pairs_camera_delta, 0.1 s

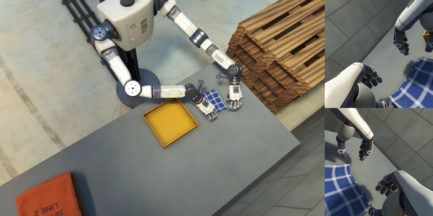R 290 31 1243, 19 51 84, 83 37 -42, 41, tips 15 19 125, 21 75 125, 4 74 125, -12 75 121, -28 77 109. L 428 -23 1266, 0 63 78, -6 -78 62, 41, tips 15 -19 124, 21 -74 125, 4 -74 125, -13 -75 121, -28 -77 109. Base. Camera 2006, 2 -40 -91

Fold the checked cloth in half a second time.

R: position x=-21 y=-11 z=-26 rotation rx=-1.3 ry=+1.6 rz=-1.8 thumb thumb_x=+0 thumb_y=+0 thumb_z=+0 index index_x=+0 index_y=+0 index_z=+0 middle middle_x=+0 middle_y=+1 middle_z=+0 ring ring_x=+0 ring_y=+0 ring_z=+0 | L: position x=+4 y=-26 z=-13 rotation rx=-2.9 ry=+0.0 rz=-0.1 grip=-1 thumb thumb_x=+0 thumb_y=+0 thumb_z=+0 index index_x=+1 index_y=+0 index_z=+0 middle middle_x=+0 middle_y=+0 middle_z=+0 ring ring_x=+0 ring_y=+0 ring_z=+0 little little_x=+0 little_y=+0 little_z=+0
